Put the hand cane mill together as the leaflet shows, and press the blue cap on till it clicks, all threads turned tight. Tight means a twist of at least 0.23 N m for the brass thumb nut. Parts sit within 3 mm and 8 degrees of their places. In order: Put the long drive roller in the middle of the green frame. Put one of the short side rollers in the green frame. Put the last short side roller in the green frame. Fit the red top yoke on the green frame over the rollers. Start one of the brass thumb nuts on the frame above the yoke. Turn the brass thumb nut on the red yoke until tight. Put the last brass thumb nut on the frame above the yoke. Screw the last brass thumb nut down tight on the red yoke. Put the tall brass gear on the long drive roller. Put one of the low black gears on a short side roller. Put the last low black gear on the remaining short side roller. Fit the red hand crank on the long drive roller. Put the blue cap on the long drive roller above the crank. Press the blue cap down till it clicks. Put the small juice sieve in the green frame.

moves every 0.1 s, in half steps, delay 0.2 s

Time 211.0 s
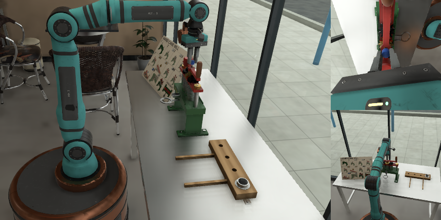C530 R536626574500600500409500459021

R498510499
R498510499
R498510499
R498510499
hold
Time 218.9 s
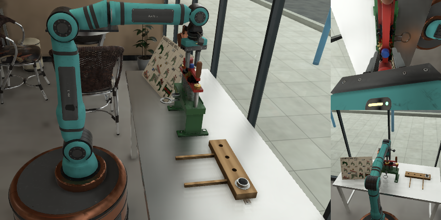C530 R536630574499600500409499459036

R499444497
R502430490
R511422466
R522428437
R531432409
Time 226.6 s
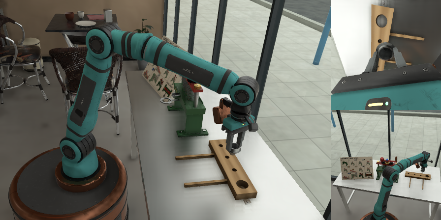C530 R568666472501600500415500448041

R442416598500482500500
R439414596500482500500
R439414597500482500500
R440414595500480500500
R440416596500480500500
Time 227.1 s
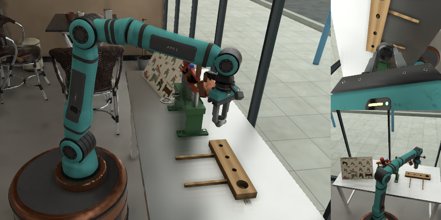C530 R555649492501600500423500437041

R440416597501480501500
R440416598501482501500
R442416597501482501500
R440416597500482500500
R439418597500482500500
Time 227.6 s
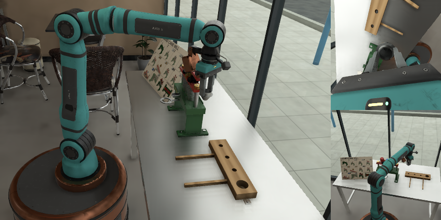C530 R543631513500600500432500426041

R438428600500480500500
R436444602501480502500
R436484604501480502500
R437524601501480502500
R442566594500482500500
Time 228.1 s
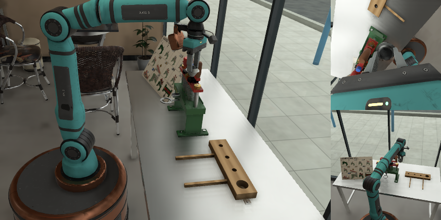C530 R530616534500600499444499417041

R447590585502484499500
R452602577502486499500
R452606575503486501500
R452606573501486502500
R452606573500486500500
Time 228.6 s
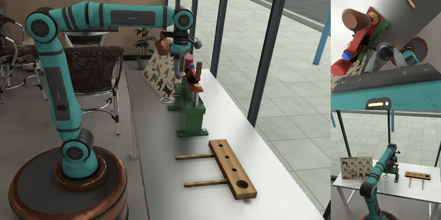C530 R519632553500600499454499411041

R456602570502486499500
R458598563502486499500
R470588543
R482576525
R493556509
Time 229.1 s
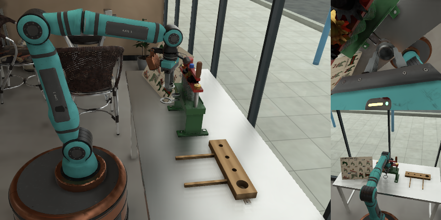C530 R510654568500600499464499407041

R498538501
R497518499
R499506498
hold
hold
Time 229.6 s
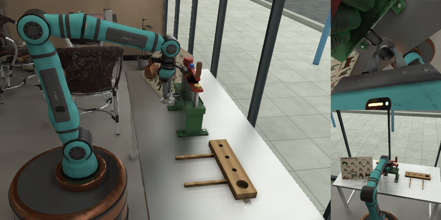C530 R508664570500600500465500406041

R498498501
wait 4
R499498498
hold
hold
R497498499
hold
hold
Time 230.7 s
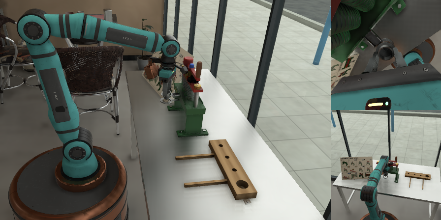C530 R508665569500600500465500406041

R497500499
hold
R497504499
R496506501501498497500
R498510501
R498510501
R497510499500500500500
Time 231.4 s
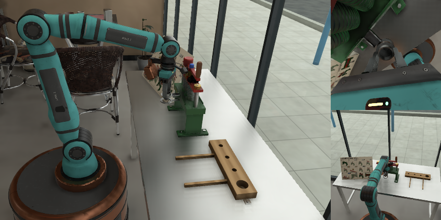C530 R508666569500600500465500406041

R498510501
R497510499
R498510501
R499510498
R498510501
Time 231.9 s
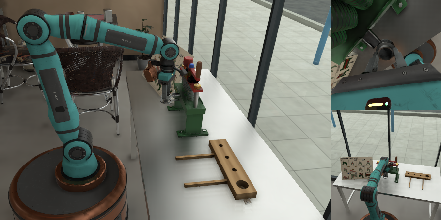C530 R508668570501600500465500406041

R497512499
R498512501
R497512499
R500510500
R497508499
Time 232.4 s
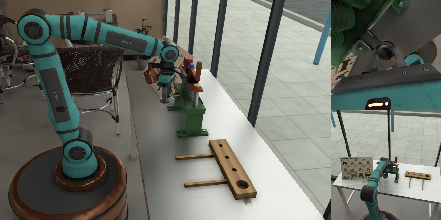C530 R508671569501600500465500406041

hold
hold
hold
R498500501500500500515
hold
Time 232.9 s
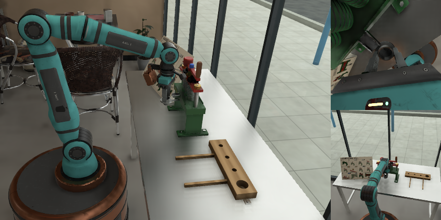C530 R508673569501600500465500406041

hold
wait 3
R499484498500500500524
R497466499
R493434498
R482408498
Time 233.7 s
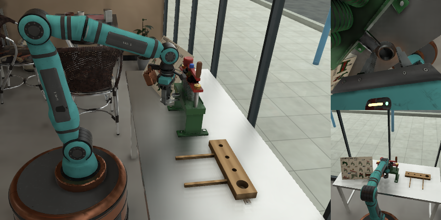C530 R508673569500600500465500406061

R457392494
R434388490
R418392486
R416400486
R427414487
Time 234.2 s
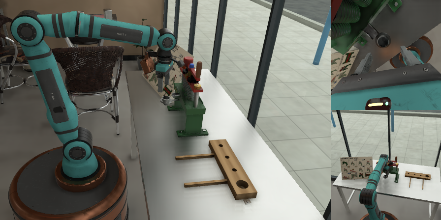C530 R503655569501600500465500406080

R439432491
R457452493
R471468496
R484482497
hold
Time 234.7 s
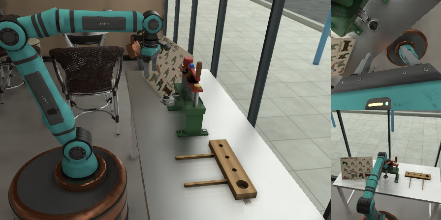C530 R488637566501600500465500406080

hold
hold
hold
hold
R497498499
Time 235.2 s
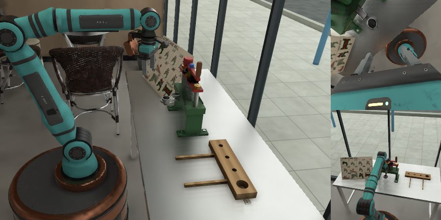C530 R486635566500600500465500406080

hold
hold
hold
hold
hold
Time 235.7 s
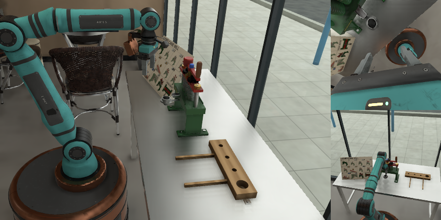C530 R486635566500600500465500406080

done
